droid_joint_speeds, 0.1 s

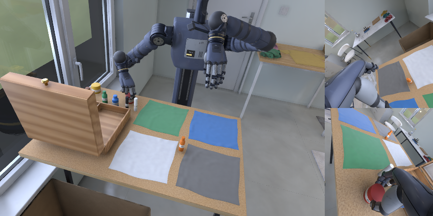R joints -27 36 40 135 70 -87 -25, 320 -361 869, 0 0 -100, 85 53 0, 40, tips 15 18 124, 24 73 125, 6 74 125, -10 40 59, -21 40 54. L joints 110 12 -81 75 72 -91 62, 611 -8 1175, 0 0 -100, -100 0 0, 96, tips 15 12 123, 21 -106 124, 4 -106 125, -13 -107 122, -28 -104 102. Torso joints 660. Base. Camera 1401 -193 1569, -81 2 -58, -4 99 9

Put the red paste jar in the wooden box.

[0.09, 0.13, 0.14, 0.11, 0.13, -0.16, 0.28, 0.73, 0.000, 0.000, 0.000, 0.000, 0.000, 0.000, 0.000, 0.000, 0.000, 0.000, 0.000, 0.000, -0.004, 0.010, -0.005, 0.00, 0.00, 0.00, 0.00, 0.00, 0.00, 0.00, 0.00, 0.000, 0.000, 0.000, 0.000, 0.000, 0.000, 0.000, 0.000, 0.000, 0.000, 0.000, 0.000, 0.000, 0.000, 0.000, 0.000, 0.000, 0.000, 0.00]
